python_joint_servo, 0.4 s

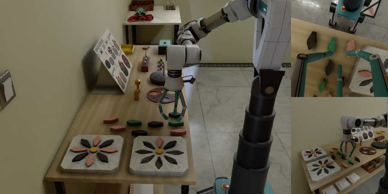R joints 54 29 -87 126 55 -96 17, 373 3 70, 1 0 -100, 21 98 1, 44, tips 0 -28 200, 25 14 199, -25 14 199. Torso joints 439. Camera 343 1148 784, 12 -87 -47, -99 -12 -2
arm.servo_j([0.940, 0.500, -1.524, 2.208, 0.952, -1.682, 0.295])
arm.gripper.move(0.044)
arm.move_thumb(0.000, -0.028, 0.200)
arm.move_index(0.025, 0.014, 0.199)
arm.move_middle(-0.025, 0.014, 0.199)
torso.move(0.439)

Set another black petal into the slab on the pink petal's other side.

arm.servo_j([0.911, 0.749, -1.540, 2.296, 0.920, -1.580, 0.083])
arm.move_index(0.025, 0.015, 0.200)
arm.move_middle(-0.025, 0.014, 0.200)
